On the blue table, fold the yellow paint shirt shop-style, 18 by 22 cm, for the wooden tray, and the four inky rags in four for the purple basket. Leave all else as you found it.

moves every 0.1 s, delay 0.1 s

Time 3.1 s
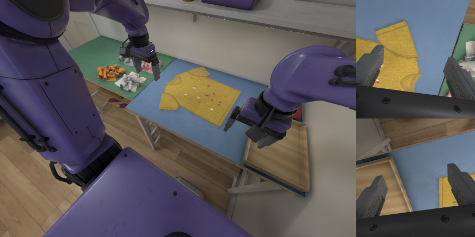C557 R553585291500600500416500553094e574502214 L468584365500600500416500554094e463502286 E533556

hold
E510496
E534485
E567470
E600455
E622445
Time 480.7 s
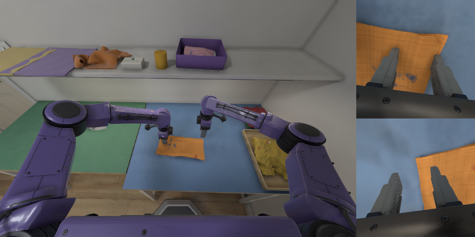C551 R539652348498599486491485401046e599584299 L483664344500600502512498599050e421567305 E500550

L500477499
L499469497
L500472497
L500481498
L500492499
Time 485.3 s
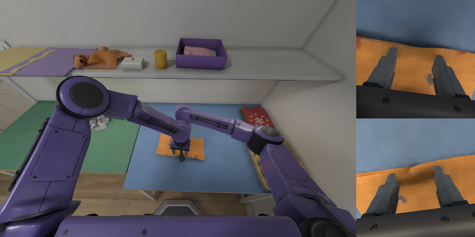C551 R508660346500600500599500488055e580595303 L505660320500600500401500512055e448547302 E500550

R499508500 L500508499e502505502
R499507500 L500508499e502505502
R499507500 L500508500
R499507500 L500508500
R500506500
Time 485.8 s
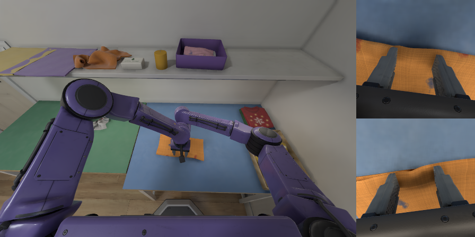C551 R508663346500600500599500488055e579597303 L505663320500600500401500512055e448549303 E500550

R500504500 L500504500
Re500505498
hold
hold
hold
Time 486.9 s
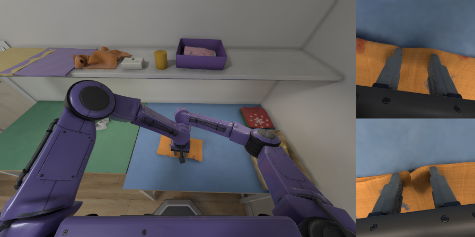C550 R508664346500600500599500488035e579599303 L505665320500600500401500512036e449550303 E500550

R500505500500500500490 L499504500500500500490
R501505500500500500490 L499504500500500500490
R501505500499500500490 L499504500500500501490
R501505500499500500490 L499504501500500501490
R501505501499500500492 L499504501500500501491
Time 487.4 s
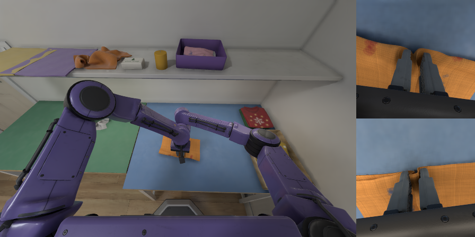C550 R507665346500600500599500488015e579599303 L505665320500600501401500512014e449550304 E500550

R501505501500500500492 L499504501499500500493
R501505501500500500494
R501505501500500499494
R501505501500500499495 L499504500500500501500
hold
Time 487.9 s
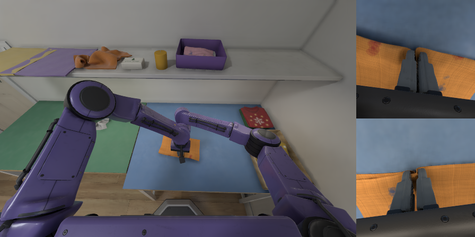C550 R507664346500600501599500488010e579598303 L506664320501600500401501512007e449550304 E500550

hold
hold
R501505501499500500500
hold
L499505501
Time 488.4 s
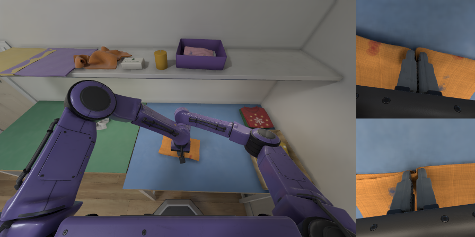C550 R507664346500600500599500488011e579598303 L506664320500600501401500512007e449550304 E500550

hold
hold
L499504501
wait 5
L499505500
hold
hold
R501506501 L499504501
hold
R501505501
hold
L499505500
hold
hold
L499504501
hold
hold
L499505500
hold
hold
hold
R501506501 L499504501
hold
R501505501
L499505500
hold
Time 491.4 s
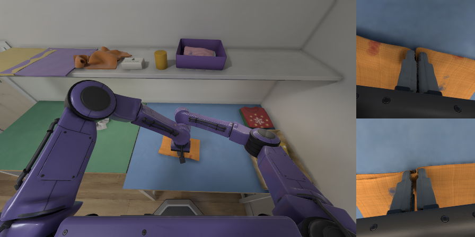C550 R507664346500600500599500488011e579598303 L506664320500600501401500512007e449550304 E500550

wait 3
L499504501
hold
hold
R501499500 L498498499
R501492498 L498491498
R502481496499500500500 L498481496
R502471494499500500500e507487503 L498471494501500500500
R502465492498501500500e507485503 L498466491501501500495
R502464491498502500500 L497464490501502500500
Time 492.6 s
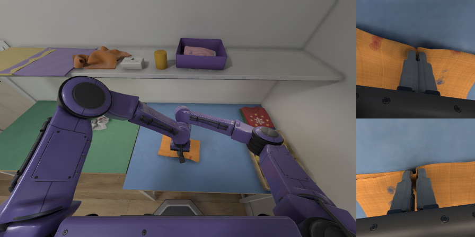C551 R508658344500600499599500488010e581594303 L505658319500600501401500512003e447543300 E500550

R501465489498503501500 L498464489501503501500e488476488
R501465488498504501500 L497465489501504501500e488477487
R502465486498505501500 L498466487502505501500e489478487
R503465485498505501500 L497466486502505502500e489478486
R503465485498506502500 L497466486502506502500
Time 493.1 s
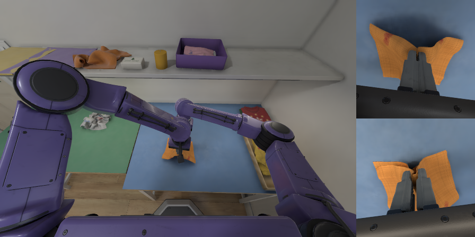C551 R509643339498600497598501482010e585587304 L504642314499600504402499517002e442533295 E500550

R505468487499508503500 L497468488502508502500
R505475491500512504500 L497475493503511503500
R506482496502515505500 L496483498504514505500
R506488500503517506500e518497493 L495489503504516506500
R507491502503517507500e520502491 L495492506504518507500
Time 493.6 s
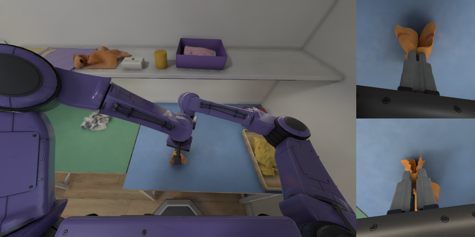C551 R511633336493600498595506469010e592581303 L503633311496600508405494530002e440527291 E500550

R507493502504518507500e519502491 L494493508505518507500
R508493502504518507500e520501490 L494493510505518507500
R508493502504518507500e519500490 L493493511505517506500
R509494503504518507500e519502489 L493494513505517506500
R509495504504518507500 L492495514505517506500
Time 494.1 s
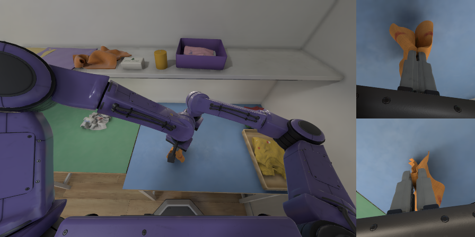C551 R513630337484598506583517447010e600582299 L500630315490598516416483551002e440526290 E500550

R508496504504518507500 L492496515505518507500
R508497504504517507500 L493496515505518507500e496502501
R507497503504517506500 L493496515505518507500
R506497504504517506500 L494497515505517506500
R505497504504518506500 L494498516506517506500
